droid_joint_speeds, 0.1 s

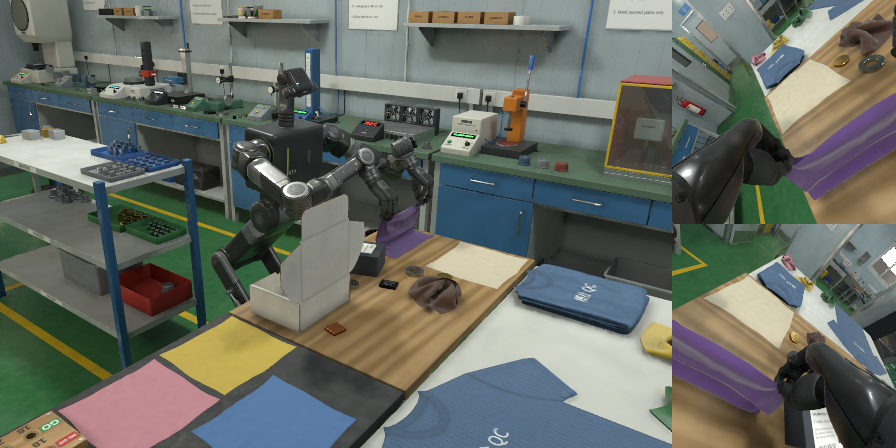R joints 78 12 -71 102 40 -101 75, 490 30 958, 0 0 -100, 100 1 0, 0, tips 16 49 120, 23 56 126, 3 55 125, -13 50 122, -28 51 109. L joints 50 47 -33 119 44 -97 43, 488 248 958, 0 0 -100, -100 -2 0, 0, tips 12 -43 124, 21 -48 125, 1 -51 125, -13 -47 122, -28 -49 109. Torso joints 267. Base. Camera 1576 -1504 1659, -61 70 -36, 75 66 1

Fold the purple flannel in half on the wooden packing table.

[-0.01, -0.01, -0.03, 0.22, 0.02, -0.15, 0.17, 1.00, 0.000, 0.000, 0.000, 0.000, 0.000, 0.000, 0.000, 0.000, 0.000, 0.000, 0.000, 0.000, 0.000, 0.000, 0.000, -0.09, 0.08, 0.06, 0.25, 0.05, -0.09, 0.13, 1.00, 0.000, 0.000, 0.000, 0.000, 0.000, 0.000, 0.000, 0.000, 0.000, 0.000, 0.000, 0.000, 0.000, 0.000, 0.000, 0.001, 0.000, 0.000, 0.00]
